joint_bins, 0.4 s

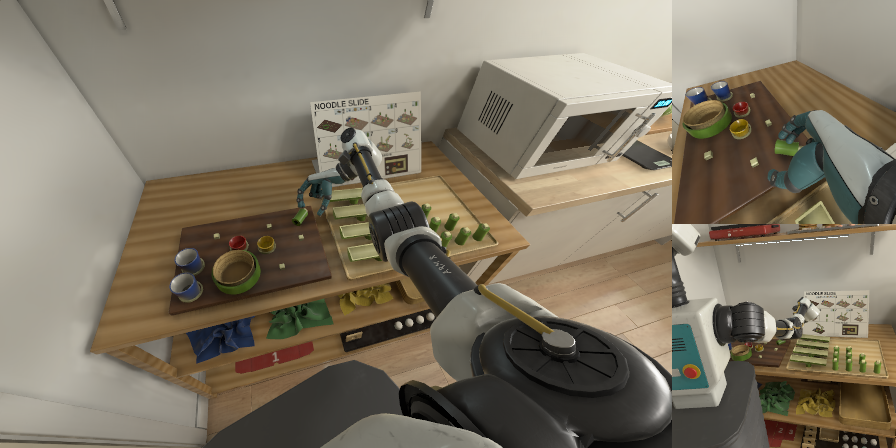R joints 56 20 41 63 -91 -29, 594 -241 898, -33 54 -78, 85 52 0, 50, tips 15 14 124, 24 79 125, 7 80 125, -10 40 66, -21 39 59. Torso joints 352. Base. Head -29 47. Camera 74 -32 1451, 58 -33 -75, -48 -88 2

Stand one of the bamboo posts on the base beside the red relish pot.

121 127 144 128 126 137 133 128 128 128 128 128 128 128 128 128 128 128 128 128 128 128 128 151 72 151 128 128
